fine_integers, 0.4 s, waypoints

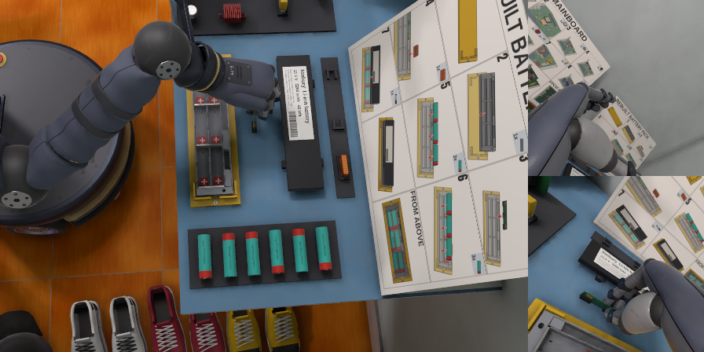R 586 -182 21, 11 0 -99, 99 1 11, 0, tips 15 38 125, 24 52 126, 6 52 125, -10 40 66, -21 39 60. L 503 59 348, 46 -89 7, -89 -45 3, 96, tips 15 12 123, 21 -106 124, 4 -106 125, -13 -107 122, -28 -104 102. Base. Camera 538 -544 808, 7 28 -96, 100 -3 7
58576,-18234,2113,21508,21766,1212,0,1498,3761,12451,2427,5176,12597,597,5250,12537,-969,3997,6622,-2125,3928,5984,50259,5862,34776,14959,-8860,15706,9600,1503,1196,12309,2112,-10566,12424,394,-10619,12530,-1257,-10690,12154,-2816,-10439,10221,0,0,0

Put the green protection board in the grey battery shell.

58585,-18227,2529,21508,21769,1210,16,1696,5517,11785,2129,4155,12204,603,4509,12162,-969,3997,6322,-2125,3928,5784,50265,5860,34772,14958,-8861,15706,9600,1504,1195,12310,2112,-10562,12425,394,-10616,12531,-1257,-10692,12153,-2815,-10437,10222,-2,-2,-2
